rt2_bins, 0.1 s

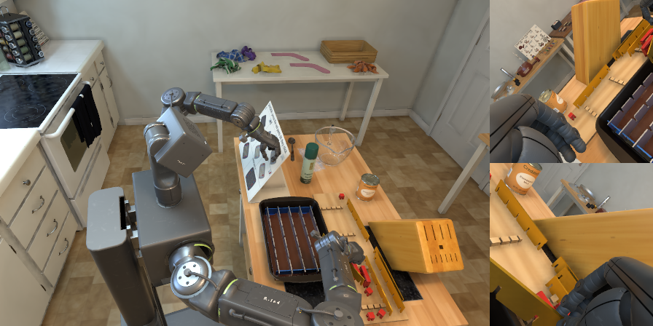R 559 -169 1026, 12 1 -99, 98 12 12, 0, tips 13 36 104, 20 45 105, 6 45 105, -8 35 47, -18 35 43. L 443 227 1173, 5 -3 -100, -90 43 -6, 9, tips 13 -29 104, 20 -50 106, 5 -50 105, -8 -33 55, -18 -33 50. Base. Camera 41 -575 1894, 27 72 -64, 94 -33 3

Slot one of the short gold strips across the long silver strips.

0 126 139 128 127 128 143 255 128 128 128 128 128 128 128 128 128 128 128 128 128 128 128 128 128 128 128 128 128 226 128 128 128 128 128 128 128 128 128 128 128 128 128 128 128 128 128 128
